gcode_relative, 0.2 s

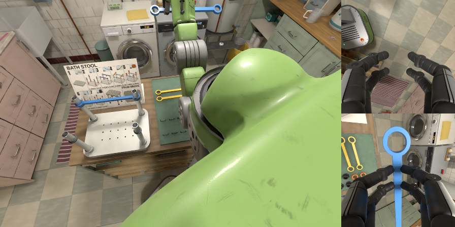R 585 -587 520, 44 -29 -85, 66 -53 53, 9, tips 18 -14 145, 18 12 146, -18 11 146, -18 -14 145. L 162 583 163, 0 0 -100, 26 97 0, 34, tips 18 25 146, 18 -25 146, -18 -25 147, -18 25 147. Base. Head -47 59. Camera 78 -51 815, 35 -38 -86, -73 -68 0

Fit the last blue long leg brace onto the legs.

T1 G91 G1 X8.3 Y50.0 Z-13.5 A3.2 B1.0 C0.4 S0.0
T2 G91 G1 X0.3 Y0.3 Z-0.2 A0.0 B0.0 C0.0 S34.6
